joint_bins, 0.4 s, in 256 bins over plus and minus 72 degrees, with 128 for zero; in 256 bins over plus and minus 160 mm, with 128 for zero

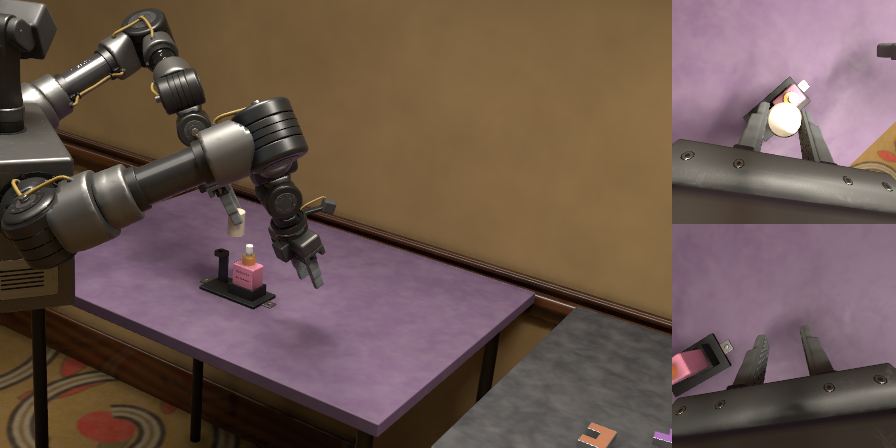R joints 119 19 -125 108 -50 -6 -17, 596 -134 124, 43 11 -90, 24 -97 0, 38. L joints 120 18 -105 121 -67 -6 -8, 515 76 182, 43 -16 -89, -37 -93 0, 35. Torso joints 619. Base. Camera -154 -1692 908, 42 83 -36, 90 -42 9

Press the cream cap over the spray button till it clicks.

128 128 128 128 128 128 128 89 127 126 128 129 129 125 128 0 128 128 128 128
